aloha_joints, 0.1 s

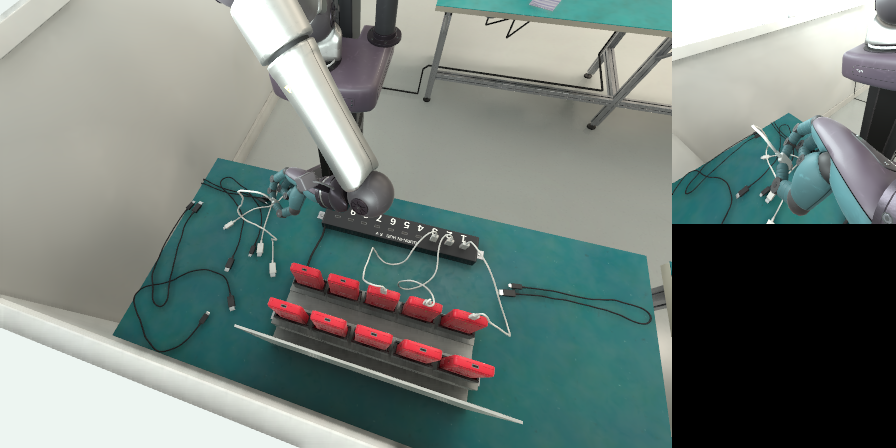R joints -6 52 34 95 -58 102 -135, 472 41 205, 43 -62 -66, -81 -59 4, 1, tips 19 35 105, 20 57 108, 6 46 63, -11 43 56, -22 41 51. Torso joints 743. Base. Camera 738 291 754, -42 -18 -89, -29 96 -6
[-0.113, 0.912, 0.594, 1.651, -1.016, 1.789, -2.364, 0.01, 0.019, 0.035, 0.105, 0.020, 0.057, 0.108, 0.006, 0.046, 0.063, -0.011, 0.043, 0.056, -0.022, 0.041, 0.051, 0.743, 0.000, 0.000, 0.000]

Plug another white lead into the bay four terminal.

[-0.233, 0.905, 0.574, 1.699, -1.151, 1.777, -2.342, 0.00, 0.020, 0.044, 0.101, 0.020, 0.046, 0.102, 0.006, 0.046, 0.062, -0.011, 0.043, 0.056, -0.022, 0.041, 0.051, 0.743, 0.000, 0.000, 0.000]
